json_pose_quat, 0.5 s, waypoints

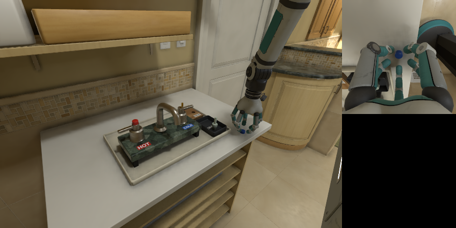R 417 -335 33, 0 0 -100, -43 90 0, 45, tips 0 -31 147, 29 -10 146, 18 25 147, -18 25 146, -29 -9 147. Base. Camera 205 346 469, 61 -61 -51, -71 -71 0
{"arm": {"position": [0.417, -0.335, 0.033], "rotation": [0.001, 0.218, -0.976, -0.001], "gripper": 0.045, "thumb": [0.000, -0.031, 0.147], "index": [0.029, -0.010, 0.146], "middle": [0.018, 0.025, 0.147], "ring": [-0.018, 0.025, 0.146], "little": [-0.029, -0.009, 0.147]}, "base": [0.000, 0.000, 0.000]}

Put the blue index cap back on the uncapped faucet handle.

{"arm": {"position": [0.418, -0.333, 0.022], "gripper": 0.036, "thumb": [0.000, -0.026, 0.147], "index": [0.025, -0.008, 0.146], "middle": [0.015, 0.021, 0.147], "ring": [-0.016, 0.022, 0.146], "little": [-0.023, -0.007, 0.147]}}
